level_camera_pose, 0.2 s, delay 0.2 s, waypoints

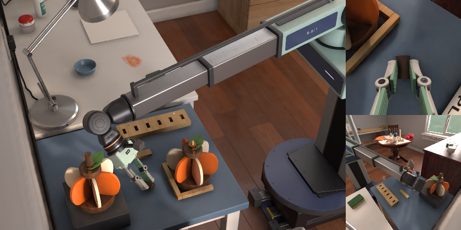R -88 1188 1020, 58 75 -32, -48 0 -88, 19. Base. Camera 1217, 0 67 74, 100 1 0
R478797505558575468452500412019 B500500500

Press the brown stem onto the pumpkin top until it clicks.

R481789506548586481462500407000
